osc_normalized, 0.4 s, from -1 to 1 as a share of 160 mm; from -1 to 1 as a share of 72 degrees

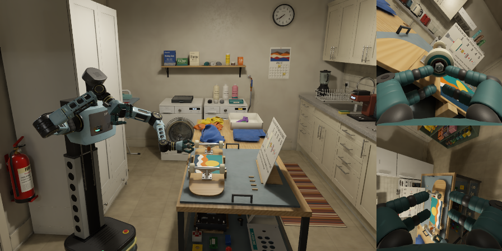R 541 -228 392, 79 0 -61, -57 -36 -74, 30, tips 19 -23 109, 19 23 109, -19 23 109, -19 -23 109. L 635 330 92, 92 39 0, 29 -68 68, 17, tips 19 16 109, 19 -17 109, -19 -12 108, -19 12 107. Base. Camera 1450 -1280 738, -46 85 -26, 88 47 -1

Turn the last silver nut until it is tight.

[-0.003, 0.000, 0.001, 0.000, 0.000, 0.000, 0.46, 0.000, 0.000, 0.000, 0.000, 0.000, 0.000, 0.000, 0.000, 0.000, 0.000, 0.000, 0.000, 0.005, -0.018, 0.092, -0.593, -0.254, -0.001, 0.67, 0.000, 0.000, 0.000, 0.000, 0.016, 0.002, 0.000, 0.000, 0.000, 0.000, 0.005, 0.006, 0.000, 0.000, 0.000]
